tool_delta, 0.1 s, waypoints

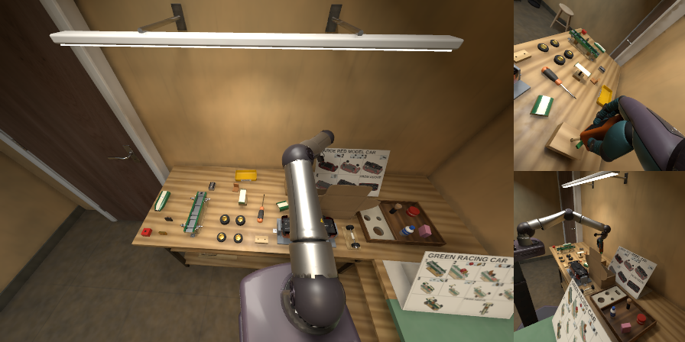R 219 702 674, 4 100 7, -100 3 9, 29, tips 17 24 124, 22 63 124, 2 73 126, -13 67 121, -28 88 110. Base. Camera 926, 0 74 68, 100 0 0

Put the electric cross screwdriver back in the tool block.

R500500500500500500485t500532488i499492497m502477491r501496499l500501500 B500500500
